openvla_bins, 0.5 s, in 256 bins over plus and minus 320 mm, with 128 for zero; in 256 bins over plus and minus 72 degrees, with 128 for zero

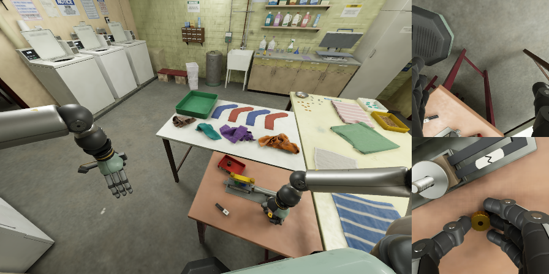R 334 401 708, 0 73 68, 76 44 -47, 20, tips 0 -19 145, 23 13 146, 0 18 147, -23 14 146. L -351 170 583, 0 72 69, -41 -63 66, 126, tips 0 76 145, 23 -74 147, 0 -74 147, -23 -74 147. Base. Camera 1656, 0 -73 -69

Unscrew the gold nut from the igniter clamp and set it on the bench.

128 128 128 128 128 128 42 128 126 128 128 128 128 128 131 128 128 129 128 128 128 128 128 128 128 255 128 128 128 128 128 128 128 128 128 128 128 128 128 128 128
